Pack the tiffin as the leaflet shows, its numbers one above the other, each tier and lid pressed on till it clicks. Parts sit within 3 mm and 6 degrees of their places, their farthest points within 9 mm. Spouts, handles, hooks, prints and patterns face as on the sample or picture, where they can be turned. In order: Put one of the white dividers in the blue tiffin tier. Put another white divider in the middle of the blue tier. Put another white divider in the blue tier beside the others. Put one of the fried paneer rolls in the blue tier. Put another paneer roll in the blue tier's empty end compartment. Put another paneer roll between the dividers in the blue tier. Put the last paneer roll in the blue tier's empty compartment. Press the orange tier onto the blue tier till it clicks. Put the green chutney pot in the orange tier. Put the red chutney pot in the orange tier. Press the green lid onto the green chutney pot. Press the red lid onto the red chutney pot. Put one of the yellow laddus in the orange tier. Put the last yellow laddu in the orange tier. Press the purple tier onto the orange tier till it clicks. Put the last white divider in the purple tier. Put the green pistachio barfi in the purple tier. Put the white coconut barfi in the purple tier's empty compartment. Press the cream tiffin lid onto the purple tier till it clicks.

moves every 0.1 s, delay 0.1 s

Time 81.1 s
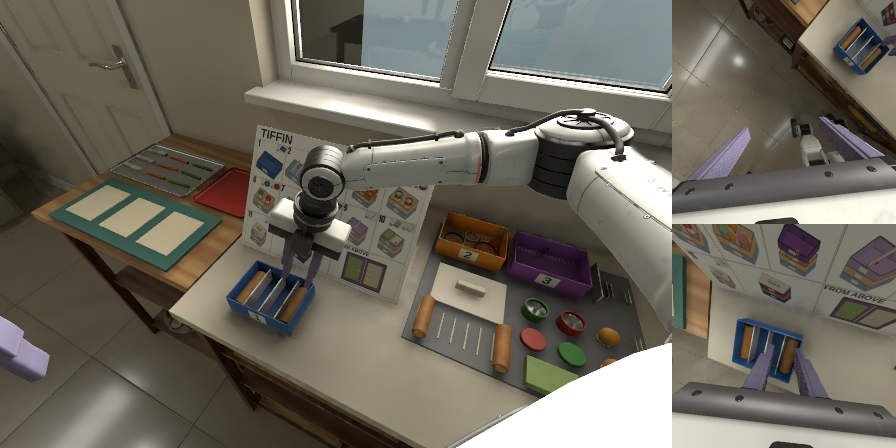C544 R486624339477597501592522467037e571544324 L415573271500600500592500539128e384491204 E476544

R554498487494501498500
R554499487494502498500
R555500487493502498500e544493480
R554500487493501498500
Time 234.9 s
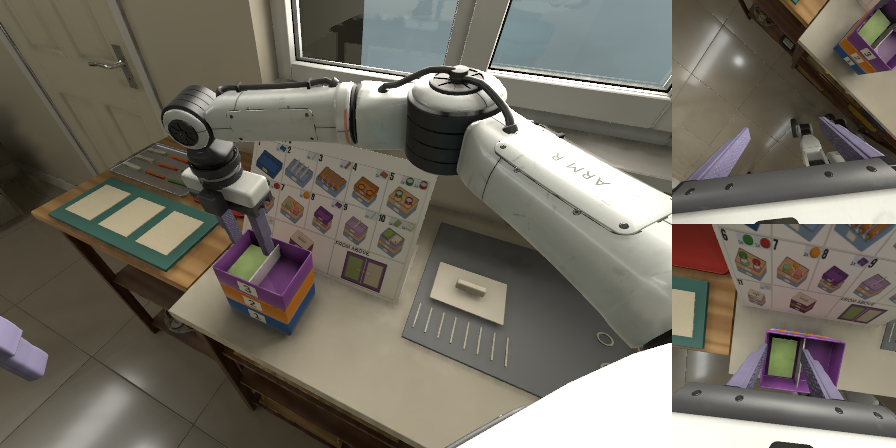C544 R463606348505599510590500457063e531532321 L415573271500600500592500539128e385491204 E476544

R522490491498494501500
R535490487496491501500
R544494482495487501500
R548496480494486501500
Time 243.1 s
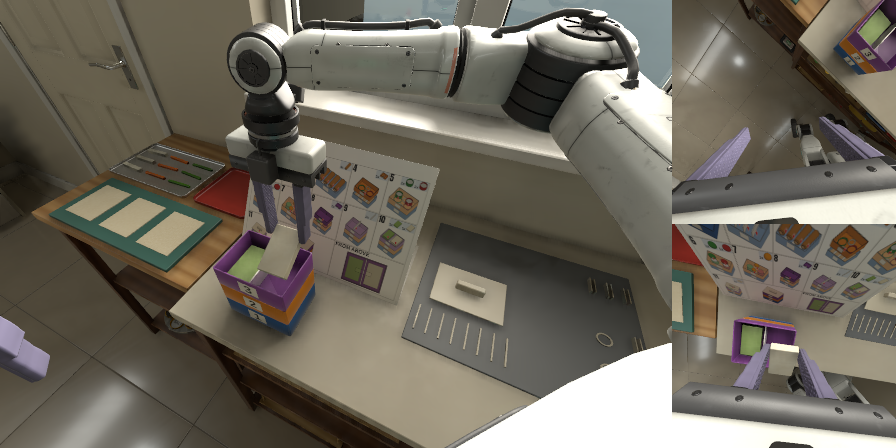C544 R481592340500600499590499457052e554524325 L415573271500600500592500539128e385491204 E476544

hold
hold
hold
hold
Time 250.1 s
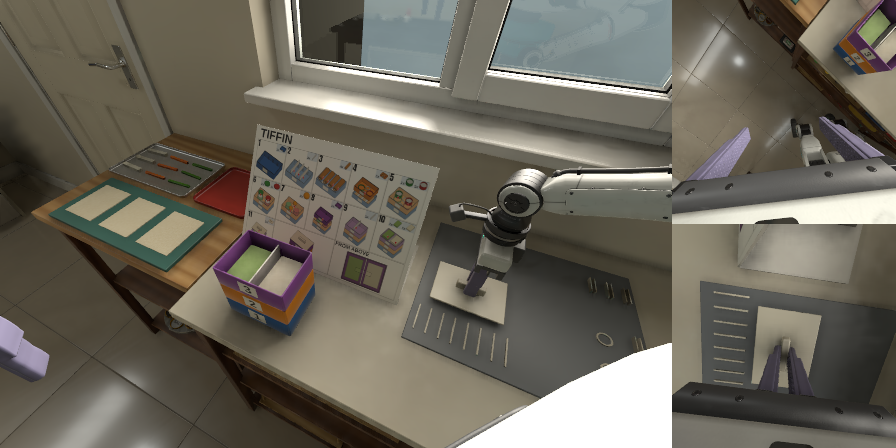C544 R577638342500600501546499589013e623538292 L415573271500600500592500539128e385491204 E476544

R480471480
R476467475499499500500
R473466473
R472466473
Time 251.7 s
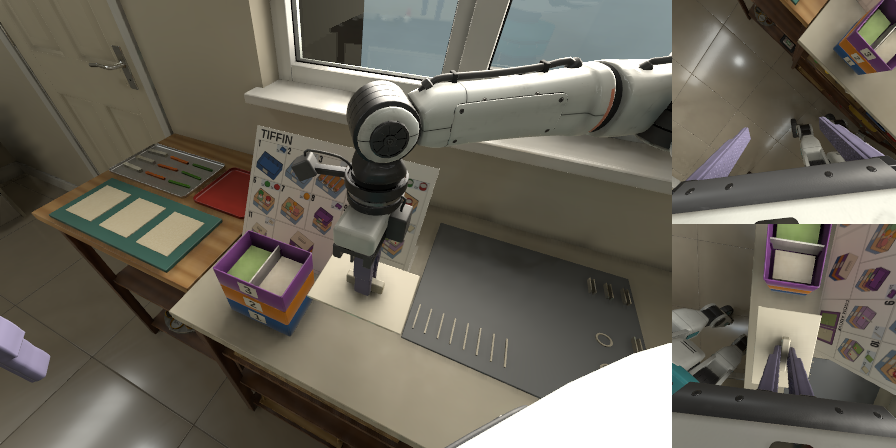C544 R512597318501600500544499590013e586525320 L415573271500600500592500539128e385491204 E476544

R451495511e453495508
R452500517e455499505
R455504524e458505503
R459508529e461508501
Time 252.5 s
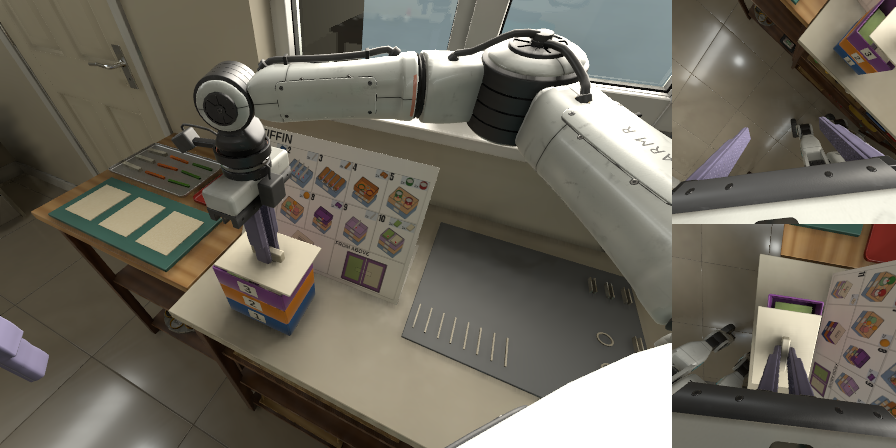C544 R472599335501600499543500590013e546526324 L415573271500600500592500539128e385490204 E476544

R497512507
R500504502
hold
hold
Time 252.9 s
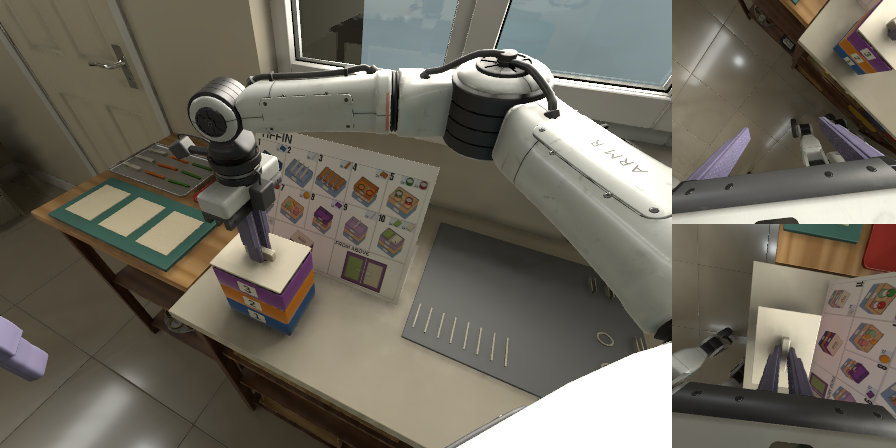C544 R469604339500600500543500590013e542529324 L415573271500600500592500539128e385490204 E476544

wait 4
R501500500
R501502500500500501500
R501505500
R501506500
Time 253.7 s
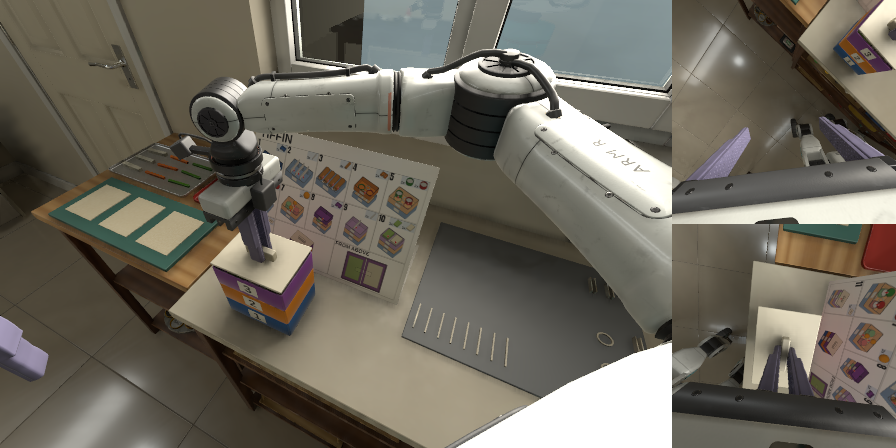C544 R469604339500600500543500590013e543530324 L415573271500600500592500539128e385490204 E476544

R500507500
R500508500
R500511500
R500515500
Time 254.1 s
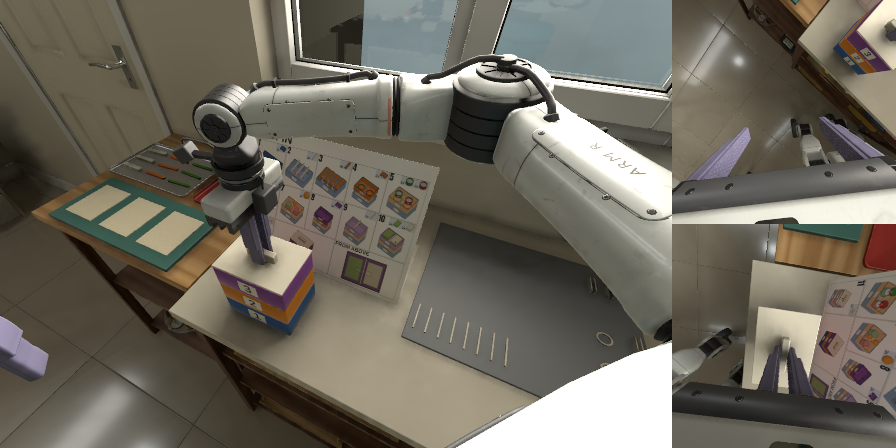C544 R469606339500600501543500590013e543531324 L415573271500600500592500539128e385491205 E476544

R501517501
R501520501
hold
hold
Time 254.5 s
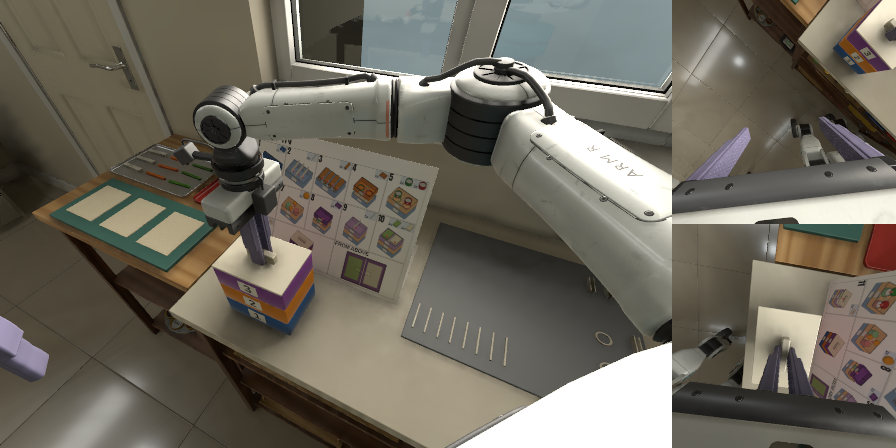C544 R469606340500600500543500590013e542531325 L415573271500600500592500539128e384491205 E476544

R501515501
R501510501
R501504501
R501499501
R500496501e500494500
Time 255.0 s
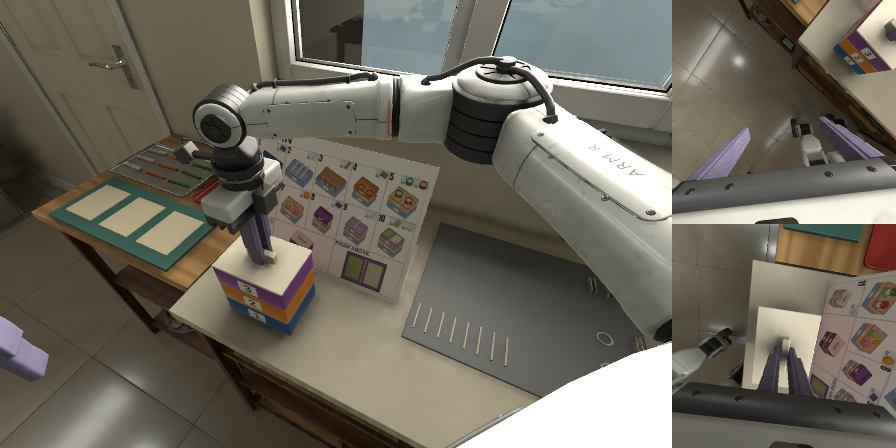C544 R469606339500600500543500590013e543531324 L415573271500600500592500539128e385491204 E476544

R500493501
R500492500500500500500
hold
hold
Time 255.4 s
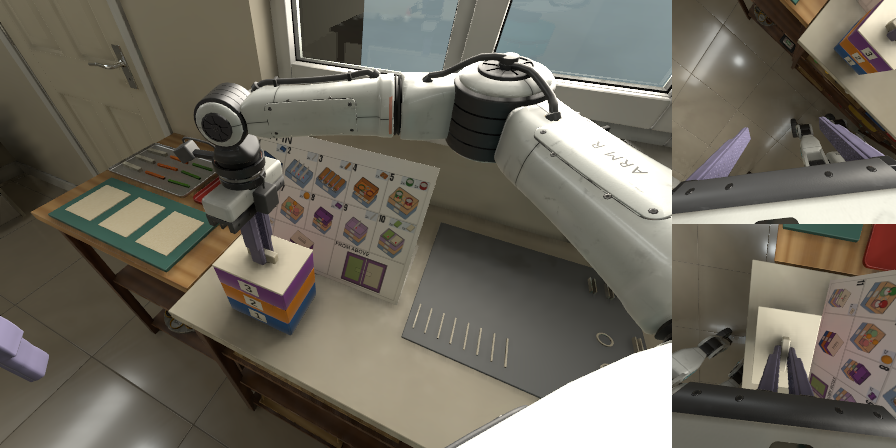C544 R470605339500600500543500590013e543530324 L415573271500600500592500539128e385490204 E476544

hold
hold
hold
R500499500
R500502500
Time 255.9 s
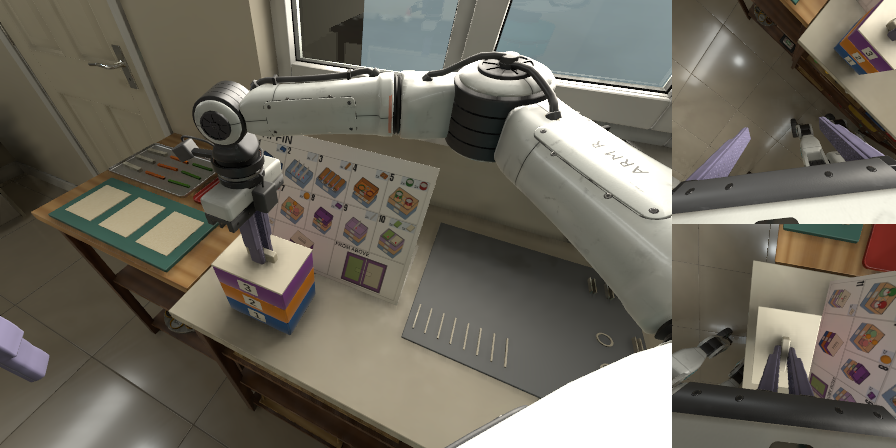C544 R469605339500600500543500590013e543530324 L415573271500600500592500539128e385491204 E476544

R500503499
R500501499500500500510
hold
hold
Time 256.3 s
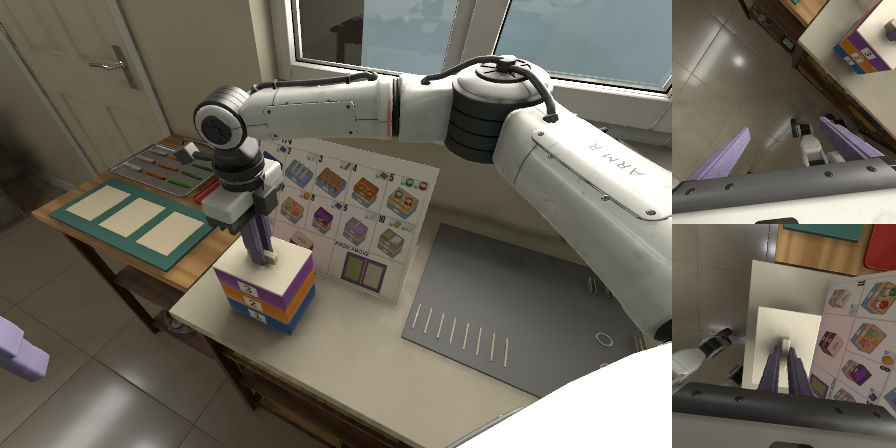C544 R469606339500600500543500590013e543531324 L415573271500600500592500539128e385491204 E476544

hold
hold
hold
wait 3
R500492500
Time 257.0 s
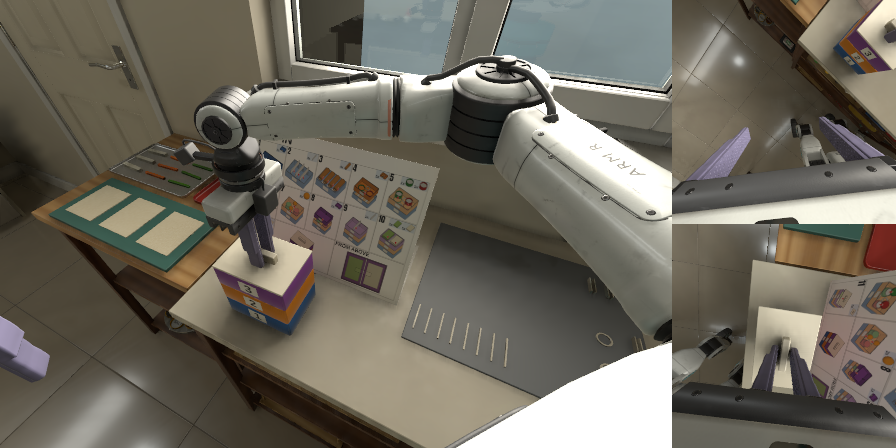C544 R469606339500600500543500590023e543531324 L415573271500600500592500539128e385491204 E476544

R501483500
R502476499
R506473498500500500540
R519476494500500500540
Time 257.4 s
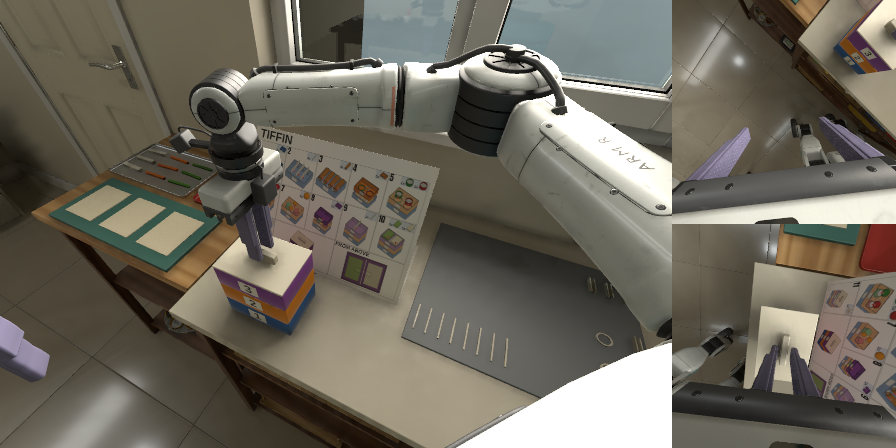C544 R470598339499600500543500590023e545526324 L415573271500600500592500539128e385491204 E476544

R532482489500500500540e534487503
R540488486500500500540e541489502
R542491485499500500540
R540492485499500499521
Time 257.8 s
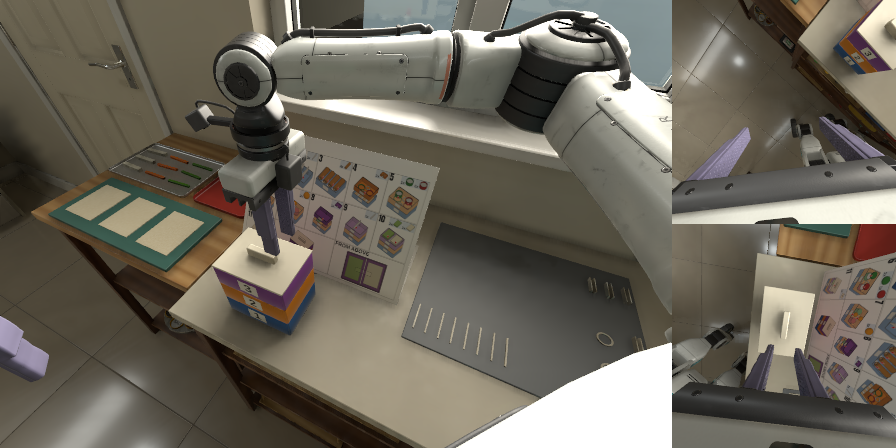C544 R484590334499600501543500590059e563522325 L415573271500600500592500539128e385491204 E476544

R536493487
R527495490
R518496493
R509498497
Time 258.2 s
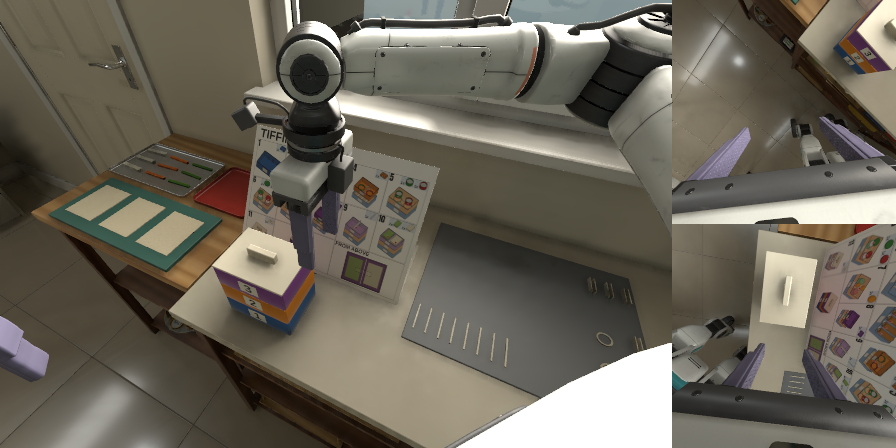C544 R498588328499600501543500590070e575521323 L415573271500600500592500539128e385491204 E476544

R503500499
hold
hold
hold
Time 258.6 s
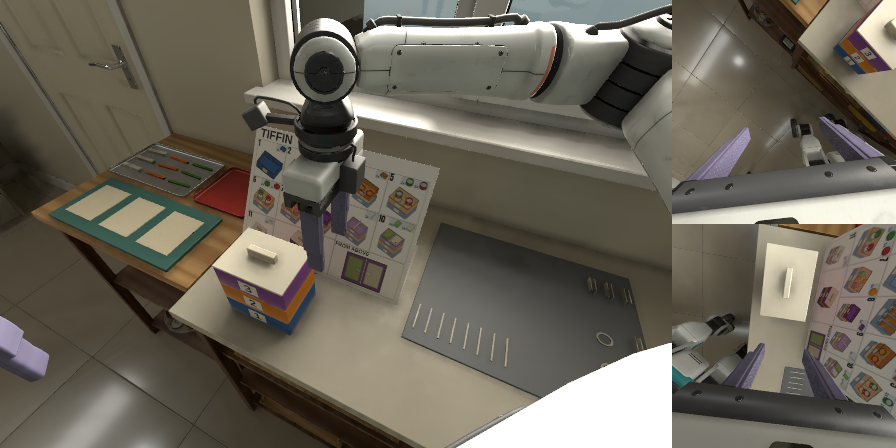C544 R500587328500600500543500590070e575521323 L415573271500600500592500539128e385491204 E476544

hold
hold
hold
hold
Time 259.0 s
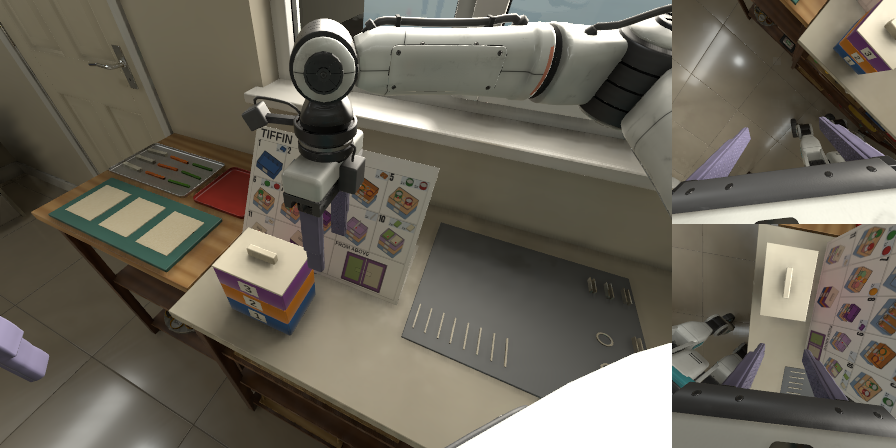C544 R500587328500600500543500590070e575521323 L415573271500600500592500539128e385491204 E476544

hold
hold
hold
hold
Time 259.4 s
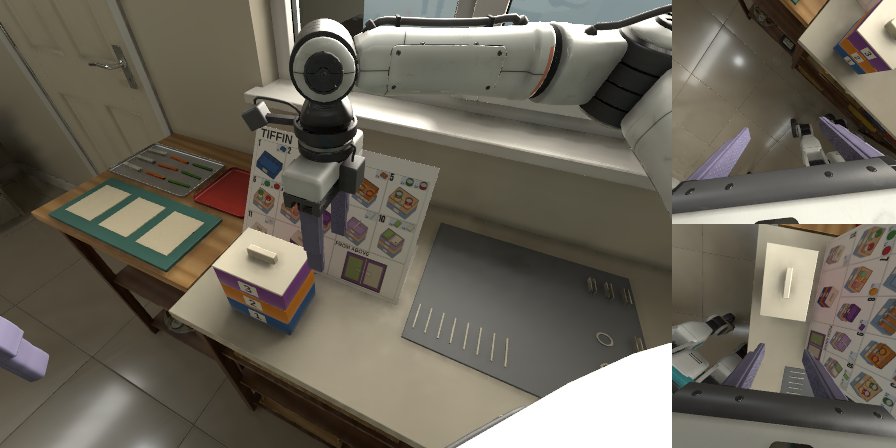C544 R500587328500600500543500590070e575521323 L415573271500600500592500539128e385491204 E476544

done
